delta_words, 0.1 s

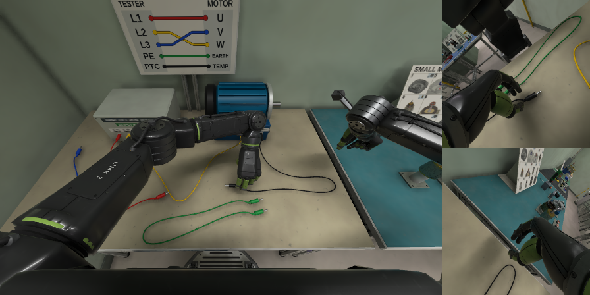R 435 442 356, -2 100 7, 95 0 30, 21, tips 15 29 124, 24 65 125, 7 65 125, -10 40 66, -22 39 60. L 67 535 268, -6 100 -4, 5 4 100, 21, tips 15 -29 124, 24 -65 125, 6 -65 126, -10 -41 66, -21 -39 59. Base. Head 0 52. Camera 584, 0 79 62, 100 0 0

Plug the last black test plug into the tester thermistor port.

R right 0 open 1t500500500i500500500m500500500r500501499l500500500 L left 4 down 3 near 1 tipaway 0 open 1t500500500i500499500m500500500r500500500l500500500 B500500500
